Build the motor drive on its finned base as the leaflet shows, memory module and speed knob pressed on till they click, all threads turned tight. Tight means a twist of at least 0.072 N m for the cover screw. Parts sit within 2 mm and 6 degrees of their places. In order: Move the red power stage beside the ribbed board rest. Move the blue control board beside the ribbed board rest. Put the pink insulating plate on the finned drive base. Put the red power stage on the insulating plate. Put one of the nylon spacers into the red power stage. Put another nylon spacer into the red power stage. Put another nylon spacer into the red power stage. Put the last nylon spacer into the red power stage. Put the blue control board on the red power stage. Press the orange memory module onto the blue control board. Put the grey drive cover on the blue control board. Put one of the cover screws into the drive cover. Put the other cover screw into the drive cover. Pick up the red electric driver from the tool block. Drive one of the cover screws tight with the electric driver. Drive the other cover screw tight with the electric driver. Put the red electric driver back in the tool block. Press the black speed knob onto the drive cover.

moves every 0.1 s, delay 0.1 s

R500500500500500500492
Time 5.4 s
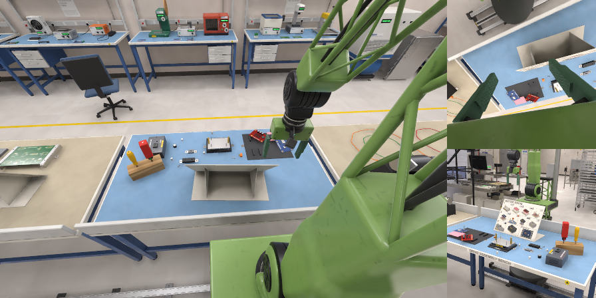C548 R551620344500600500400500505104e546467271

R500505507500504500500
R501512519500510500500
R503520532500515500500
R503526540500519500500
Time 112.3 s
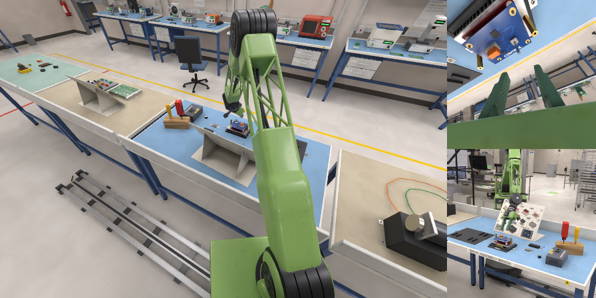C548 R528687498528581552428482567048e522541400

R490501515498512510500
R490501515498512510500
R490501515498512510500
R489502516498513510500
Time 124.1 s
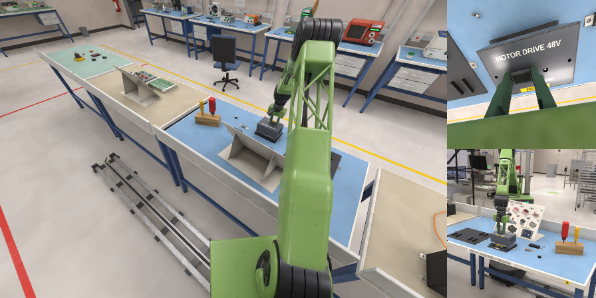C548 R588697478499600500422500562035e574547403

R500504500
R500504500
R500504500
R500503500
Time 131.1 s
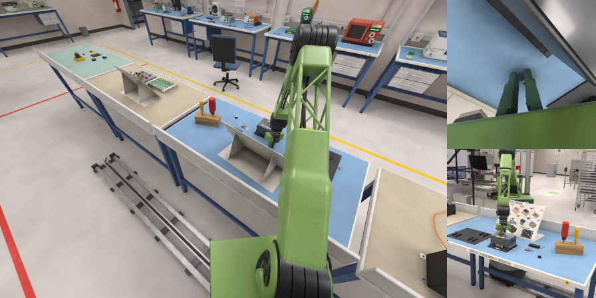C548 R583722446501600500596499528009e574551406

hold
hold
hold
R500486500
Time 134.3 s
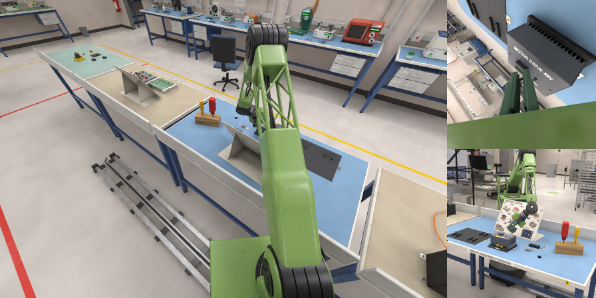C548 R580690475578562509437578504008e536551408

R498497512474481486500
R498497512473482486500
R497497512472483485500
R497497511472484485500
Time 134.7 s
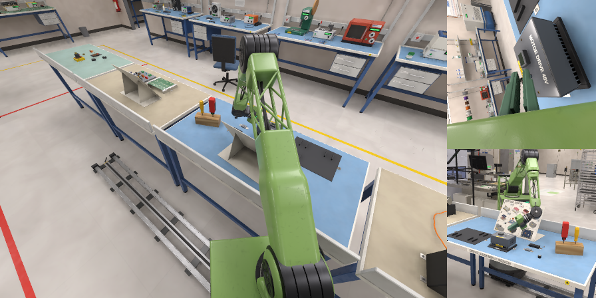C548 R579688480587549510460580454008e531559412

R497497512471485485500
R497496512470487485500
R497497512470489485500
R497498511470490486500
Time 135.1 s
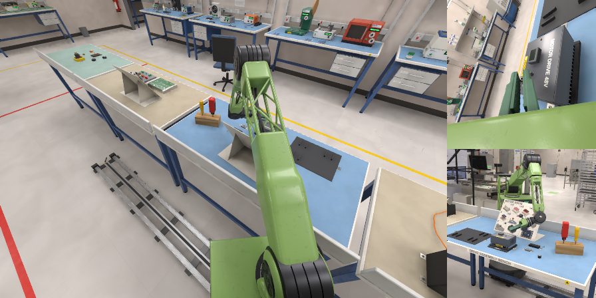C548 R578687486594533510490555417008e526568416

R497499511471491486500
R497500509476493488500
R497504507482496491500
R499508504489498495500
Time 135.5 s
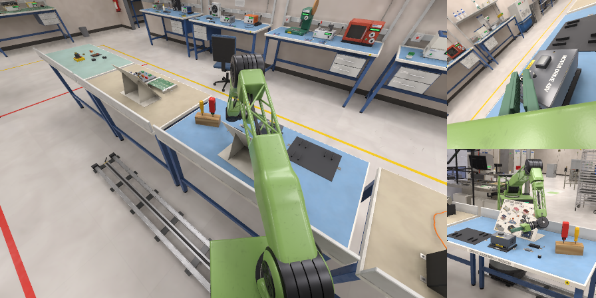C548 R576687490598519511508517402008e523577420

R500511502495499498500
R500508500498499499500
R500502500
hold
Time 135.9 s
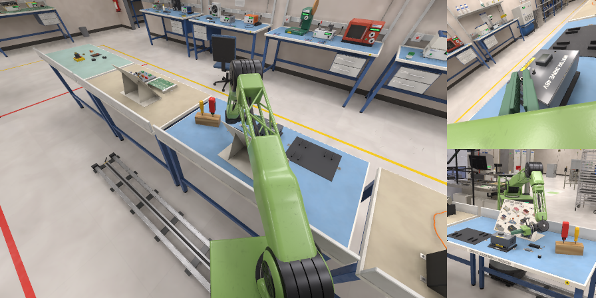C548 R576690491598516511510509401008e523583422

hold
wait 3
R500501500
R500502500
R500504500
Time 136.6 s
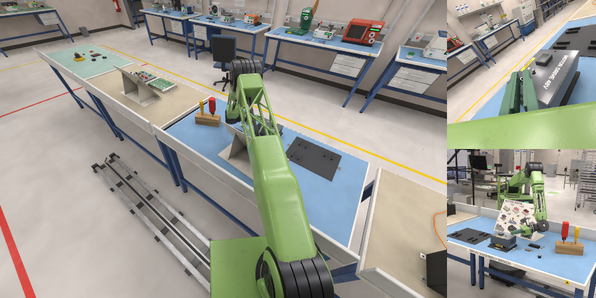C548 R576690491598517511510509401008e523583422

R500505500
R500506500
R500506500
R500507500
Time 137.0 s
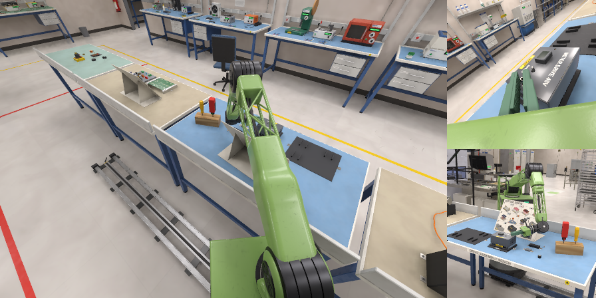C548 R576692491598516511510510401008e523584422

R500500500500500500500
hold
hold
hold
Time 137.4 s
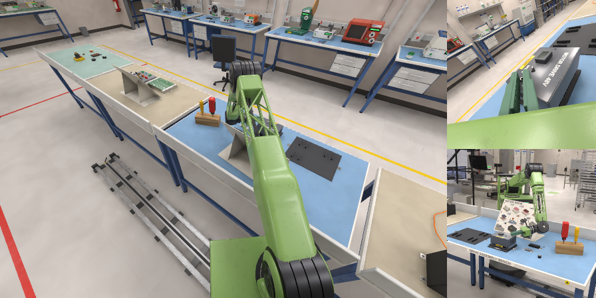C548 R576692491598516511510510401008e523584422

hold
hold
hold
R500501500
R500502500
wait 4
R500503501
R500502501
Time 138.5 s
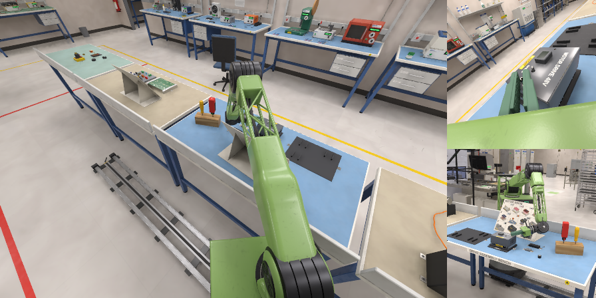C548 R576692491598516511510510401008e523585423

R501502500
hold
R500502499
R500502498
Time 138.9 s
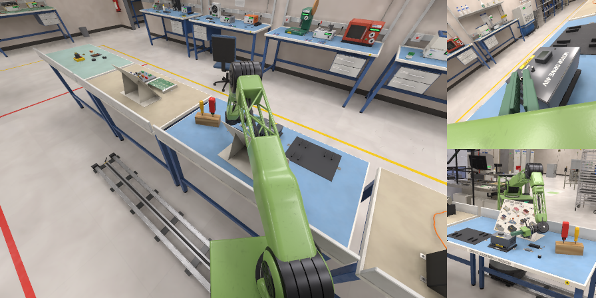C548 R576692491598516511510510401008e523585422

R500500499
R501501501
hold
R500502500
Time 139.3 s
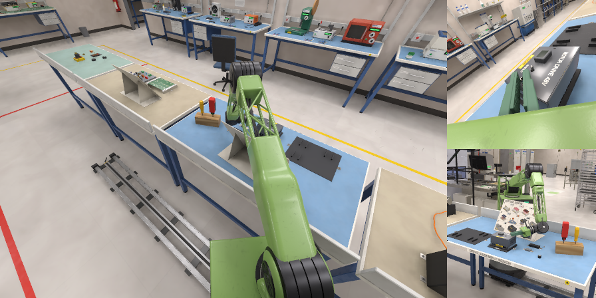C548 R576693491598516511510510401008e523585423

hold
R500502500
hold
R500502500
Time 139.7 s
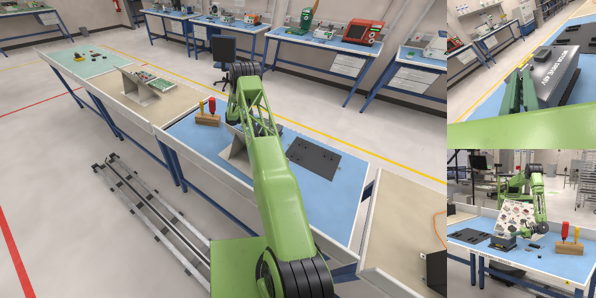C548 R576694491598516511510510401008e523585423

hold
R500502500
hold
R500502500
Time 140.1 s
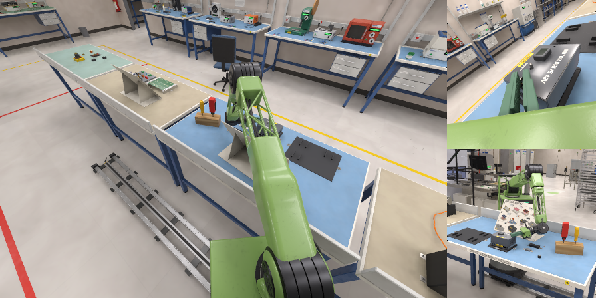C548 R576694491598516511510510401008e523586423

hold
R500501500
R500501500
R500502500
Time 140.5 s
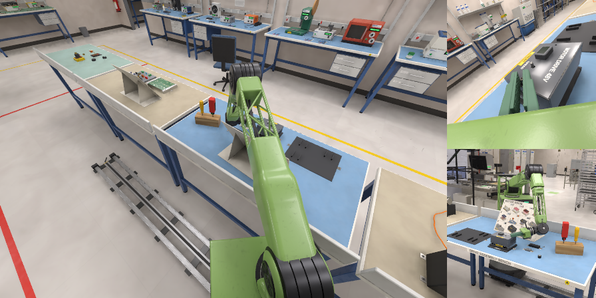C548 R576695491598516512510510401008e523587423

hold
R500503499
R500503500
R500502500
R500502500499500500500
hold
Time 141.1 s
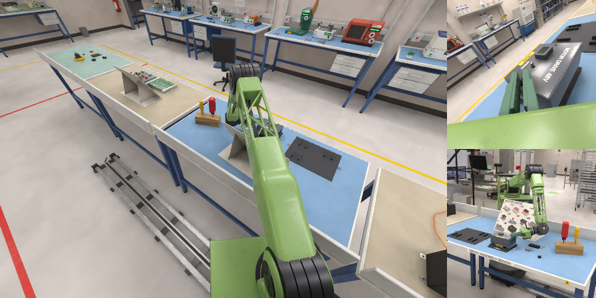C548 R576695491598516511510509401008e523587423

hold
R500500500500500500500
hold
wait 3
R500500500500500500510
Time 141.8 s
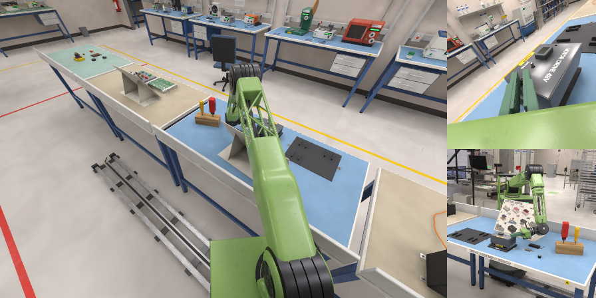C548 R576695491598515511510509401008e523587423

R500500500500500500508
hold
hold
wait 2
R499493500
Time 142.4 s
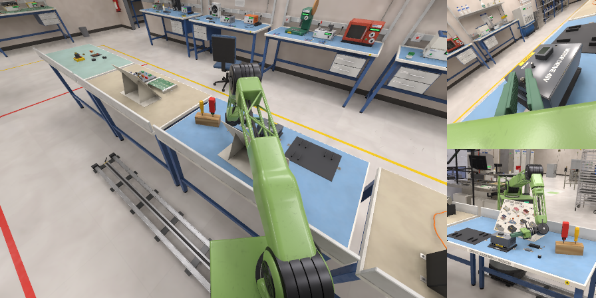C548 R576695491598515511510509401016e523587423

R497485500500500501500
R487485500499499503500
R476491499497497505500
R462496499496495507500
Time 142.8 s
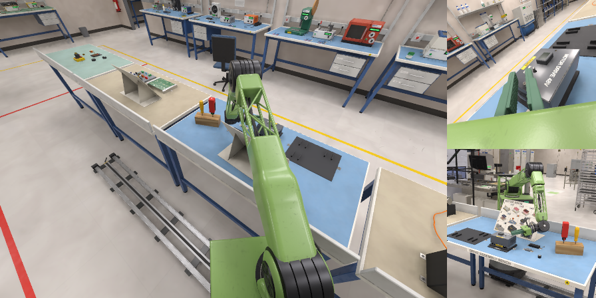C548 R574690491598517512511508401016e521582422

R452499499495494509500
R447503499495493510500
R445504499495493510500
R444503498495492510500
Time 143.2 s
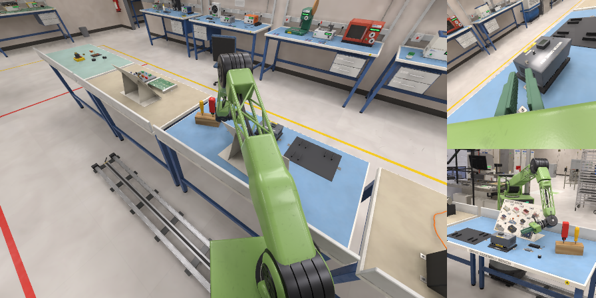C548 R554690490593530519519503402016e509574416

R445504499496492510500
R448504499496492509500
R451506499496492508500
R460513499497493507500
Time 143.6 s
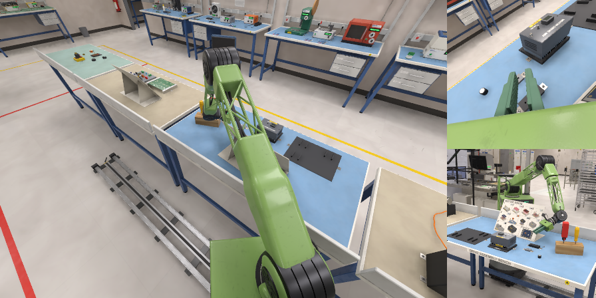C548 R529691490585545528531500405016e496568410

R470520500498495505500
R479531501499497504500
R486537500499498503500
R494533500
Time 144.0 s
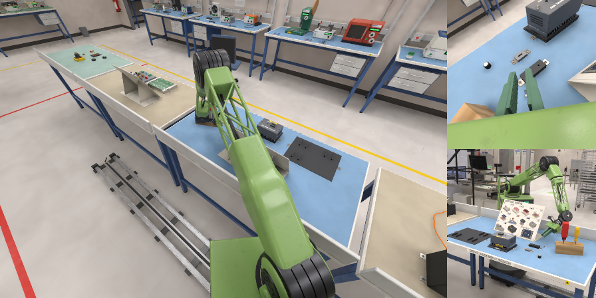C548 R515700490579552533538500408016e488572409

R498525500500499500500
R499513500
hold
hold
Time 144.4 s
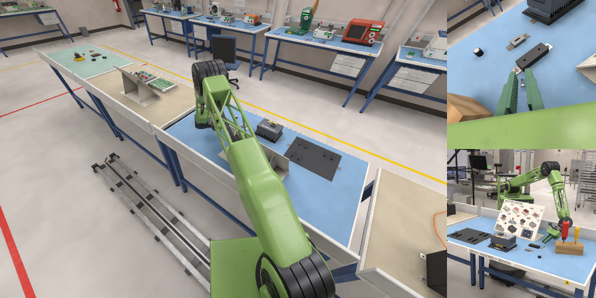C548 R513711490578553533539500408016e486580411

hold
hold
R499509502500499500500
R498518505500498500500
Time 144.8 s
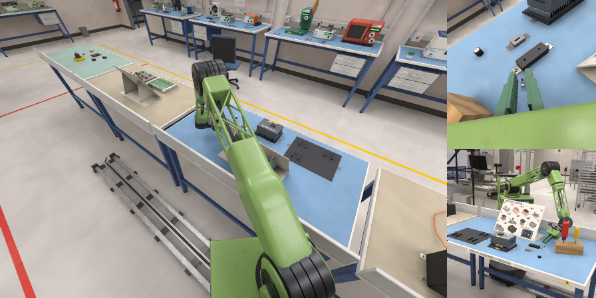C548 R513712490578553534540500408016e486580411

R499518504500498500500
R500511501
hold
hold
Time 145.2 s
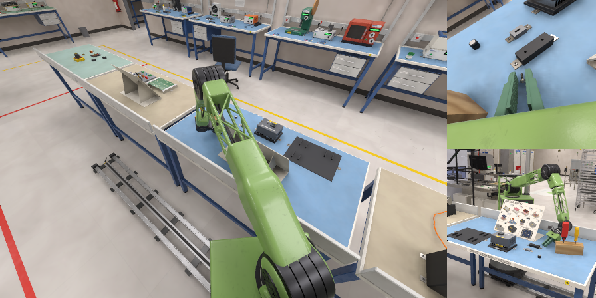C548 R513718491577553535541500409016e485586413

R500500500
hold
R500501500500500500484
hold
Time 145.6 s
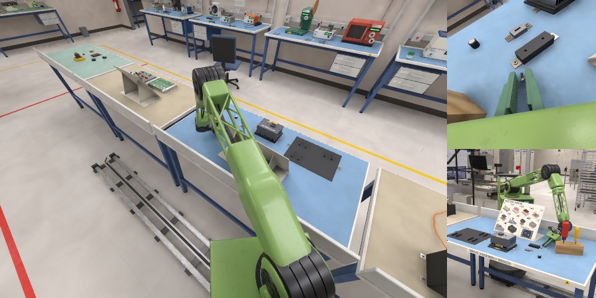C548 R513718491577553535542500409016e486586413

hold
hold
hold
hold
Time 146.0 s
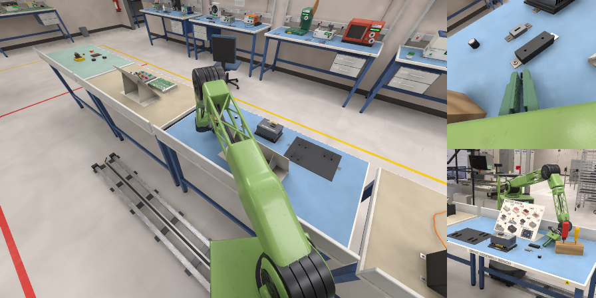C548 R513718491577553535542500409008e485586413

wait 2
R500485500
R500469500
R500457499
R500452500
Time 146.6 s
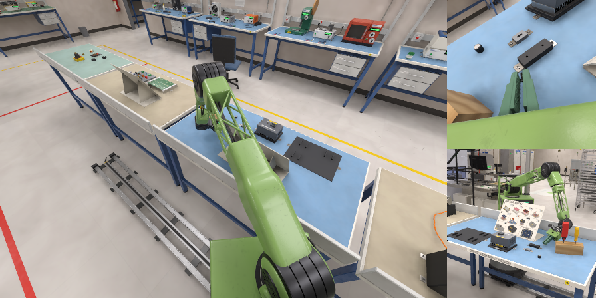C548 R513712491577553535542500409008e486581411

R502448500501502501500
R505449499504503503500
R510460498507506506500
R516472496510509508500
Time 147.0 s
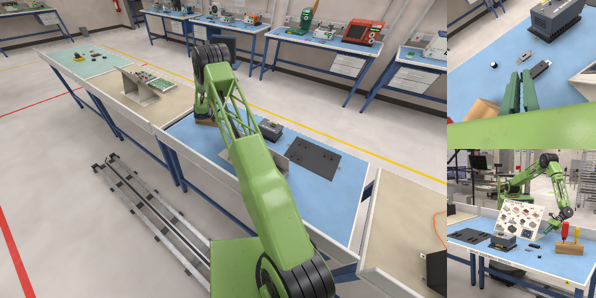C548 R513690491577554535540504408008e490563404

R522484495514513511500
R526492494518516514500
R529499493520519516500
R532501493522521517500
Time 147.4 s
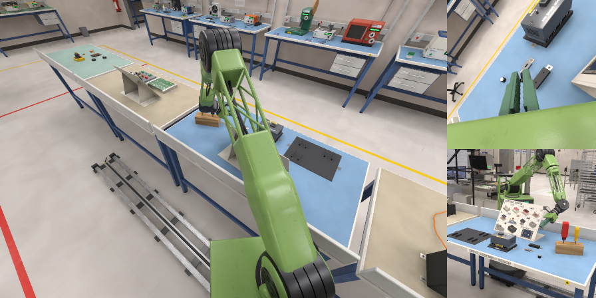C548 R523681489574559533519529406008e498552401

R533502492522523517500
R533501492521523517500
R533501492520524517500
R533502492520524517500
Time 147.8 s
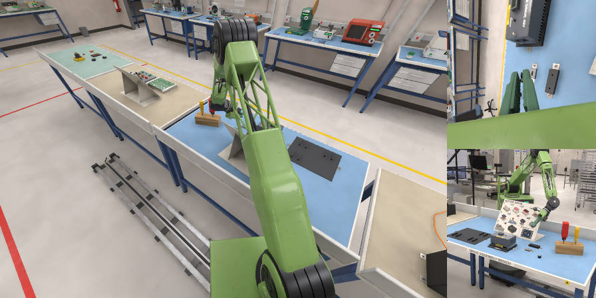C548 R537682485568567530477559422008e510545401

R533502492520525516500
R532501492519526516500
R532501492518526516500
R533502492517527516500
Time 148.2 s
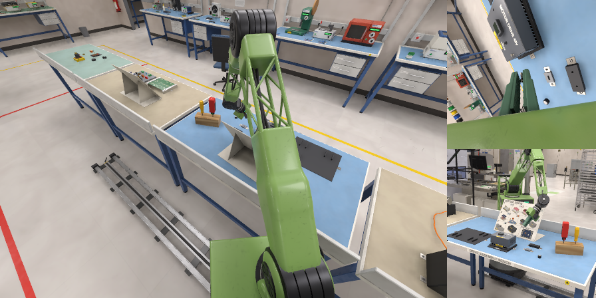C548 R552682482561574527437567459008e523540400

R533501491517528515500
R532501491516528514500
R532501492516528514500
R533502493515529514500
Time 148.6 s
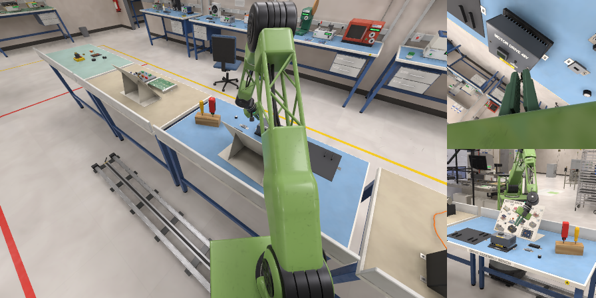C548 R566683478554581523416554508008e536536398

R533501492514529514500
R532501491514530513500
R532501491513531513500
R531502492512530512500
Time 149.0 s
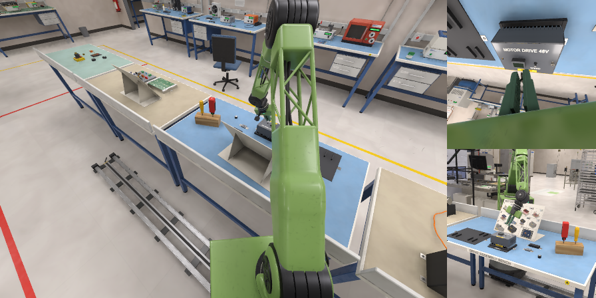C548 R581684474546587519423529556008e550534397

R529505493510528511500
R525509493508525510500
R519517495506519507500
R514523497504513504500
